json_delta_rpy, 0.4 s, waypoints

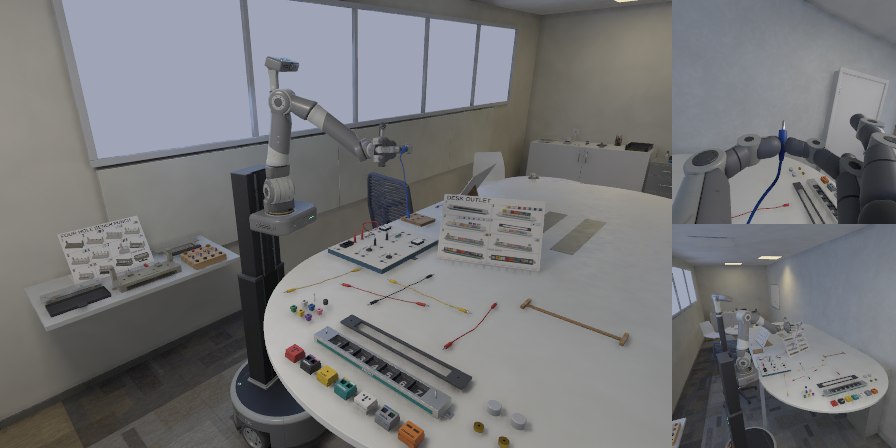R 669 -23 541, 85 -51 16, -52 -85 8, 4, tips 0 -16 159, 30 95 176, 0 11 161, -30 95 176. Base. Camera 1250 -1362 798, -51 79 -35, 84 54 -2

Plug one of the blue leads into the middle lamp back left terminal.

{"arm": {"position": {"x": 0.0, "y": 0.5, "z": -0.2}, "grip": 0.00, "thumb": {"thumb_x": 0.0, "thumb_y": 7.1, "thumb_z": -4.1}, "index": {"index_x": 0.0, "index_y": -0.6, "index_z": 0.4}, "middle": {"middle_x": 0.0, "middle_y": -12.9, "middle_z": -8.0}, "ring": {"ring_x": 0.0, "ring_y": -1.0, "ring_z": 0.0}}, "base": {"forward": 0.2, "left": 0.0, "turn_left": 0.1}}
